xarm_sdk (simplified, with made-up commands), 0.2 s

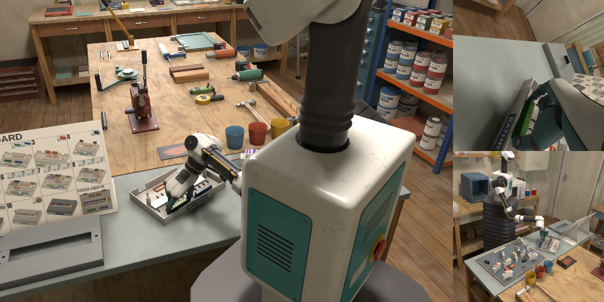R 541 -200 23, 29 -3 -96, 5 100 -1, 46, tips 15 4 124, 15 84 125, 6 45 63, -10 43 56, -22 42 51. Base. Camera -192 393 812, 56 -63 -53, -75 -66 -1
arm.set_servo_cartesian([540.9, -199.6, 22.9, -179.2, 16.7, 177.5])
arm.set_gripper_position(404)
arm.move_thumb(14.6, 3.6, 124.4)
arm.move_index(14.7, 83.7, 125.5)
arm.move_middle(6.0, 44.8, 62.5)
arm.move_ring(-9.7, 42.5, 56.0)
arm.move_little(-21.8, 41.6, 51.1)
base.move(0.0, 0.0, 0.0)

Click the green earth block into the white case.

arm.set_servo_cartesian([539.3, -198.8, 23.3, -179.0, 16.6, 177.6])
arm.set_gripper_position(440)
arm.move_thumb(14.6, 0.6, 124.4)
arm.move_index(14.7, 87.7, 125.5)
arm.move_middle(6.0, 44.8, 62.4)
arm.move_ring(-9.8, 42.7, 55.9)
arm.move_little(-21.3, 40.8, 51.4)
base.move(-0.1, 0.1, 0.0)
